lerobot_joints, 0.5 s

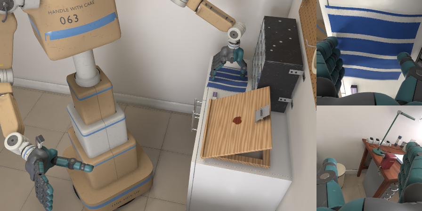R joints -10 20 86 126 -29 -36, 543 -292 973, 91 39 -9, 40 -87 29, 156, tips 0 -96 181, 43 93 184, 14 93 184, -14 93 184, -43 93 184. L joints -6 56 61 62 -70 -159, 276 700 839, -1 0 -100, 66 75 -1, 138, tips 0 83 181, 43 -81 184, 14 -81 184, -14 -81 184, -43 -81 184. Torso joints 689. Camera 1192 -310 1920, -60 36 -71, 53 85 -1
{"right_j1.pos": -9.6, "right_j2.pos": 20.2, "right_j3.pos": 85.5, "right_j4.pos": 125.7, "right_j5.pos": -28.8, "right_j6.pos": -36.4, "right_grip.pos": 100, "right_thumb_x.pos": 0.0, "right_thumb_y.pos": -95.8, "right_thumb_z.pos": 180.6, "right_index_x.pos": 42.7, "right_index_y.pos": 92.8, "right_index_z.pos": 183.7, "right_middle_x.pos": 14.2, "right_middle_y.pos": 92.8, "right_middle_z.pos": 183.7, "right_ring_x.pos": -14.2, "right_ring_y.pos": 92.8, "right_ring_z.pos": 183.7, "right_little_x.pos": -42.7, "right_little_y.pos": 92.8, "right_little_z.pos": 183.7, "left_j1.pos": -5.9, "left_j2.pos": 56.4, "left_j3.pos": 61.4, "left_j4.pos": 62.2, "left_j5.pos": -70.1, "left_j6.pos": -158.6, "left_grip.pos": 88, "left_thumb_x.pos": 0.0, "left_thumb_y.pos": 83.2, "left_thumb_z.pos": 180.6, "left_index_x.pos": 42.7, "left_index_y.pos": -80.7, "left_index_z.pos": 183.6, "left_middle_x.pos": 14.2, "left_middle_y.pos": -80.7, "left_middle_z.pos": 183.6, "left_ring_x.pos": -14.2, "left_ring_y.pos": -80.7, "left_ring_z.pos": 183.6, "left_little_x.pos": -42.7, "left_little_y.pos": -80.7, "left_little_z.pos": 183.6, "t1.pos": 689.4}

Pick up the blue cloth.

{"right_j1.pos": -9.5, "right_j2.pos": 20.1, "right_j3.pos": 85.4, "right_j4.pos": 125.7, "right_j5.pos": -28.8, "right_j6.pos": -36.4, "right_grip.pos": 100, "right_thumb_x.pos": 0.0, "right_thumb_y.pos": -95.8, "right_thumb_z.pos": 180.6, "right_index_x.pos": 42.7, "right_index_y.pos": 92.8, "right_index_z.pos": 183.7, "right_middle_x.pos": 14.2, "right_middle_y.pos": 92.8, "right_middle_z.pos": 183.7, "right_ring_x.pos": -14.2, "right_ring_y.pos": 92.8, "right_ring_z.pos": 183.7, "right_little_x.pos": -42.7, "right_little_y.pos": 92.8, "right_little_z.pos": 183.7, "left_j1.pos": -4.8, "left_j2.pos": 54.9, "left_j3.pos": 58.8, "left_j4.pos": 60.8, "left_j5.pos": -68.9, "left_j6.pos": -160.0, "left_grip.pos": 89, "left_thumb_x.pos": 0.0, "left_thumb_y.pos": 84.4, "left_thumb_z.pos": 179.8, "left_index_x.pos": 42.7, "left_index_y.pos": -81.0, "left_index_z.pos": 183.5, "left_middle_x.pos": 14.2, "left_middle_y.pos": -81.0, "left_middle_z.pos": 183.5, "left_ring_x.pos": -14.2, "left_ring_y.pos": -81.0, "left_ring_z.pos": 183.5, "left_little_x.pos": -42.7, "left_little_y.pos": -81.0, "left_little_z.pos": 183.5, "t1.pos": 689.4}
